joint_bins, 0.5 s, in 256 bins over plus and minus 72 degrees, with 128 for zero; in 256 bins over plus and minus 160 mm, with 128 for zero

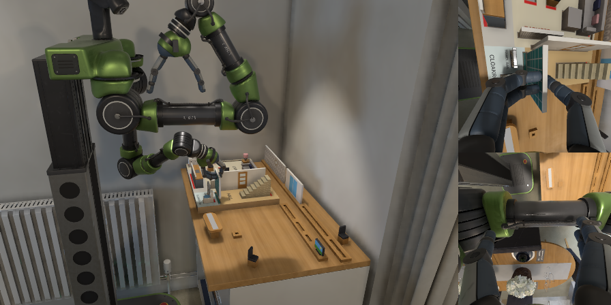R joints 5 80 131 3 109 -2, 243 -240 1440, 0 0 -100, 100 0 0, 126, tips 0 -75 146, 12 74 147, -12 74 147. L joints -46 -9 135 -47 -84 -158, 412 78 990, 32 29 -90, 95 -11 30, 2, tips 0 21 146, 12 2 136, -12 2 136. Torso joints 635. Base. Camera 168 -1235 1636, 21 90 -37, 97 -22 1

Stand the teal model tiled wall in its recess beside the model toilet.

128 128 128 128 128 128 255 128 128 128 128 128 128 128 128 128 128 126 124 127 131 132 0 128 128 128 128 128 128 128 128 128 128 128 128 128
